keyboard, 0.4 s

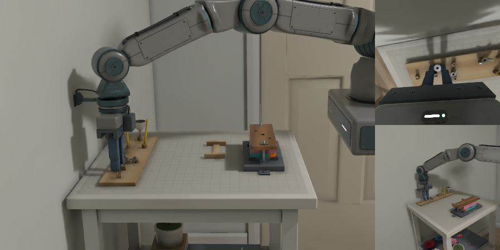R -174 398 1148, -1 100 0, 16 0 99, 18. Base. Camera 1242, -1 26 96, 100 4 0

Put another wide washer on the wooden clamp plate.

> d57 r37 w25 x18
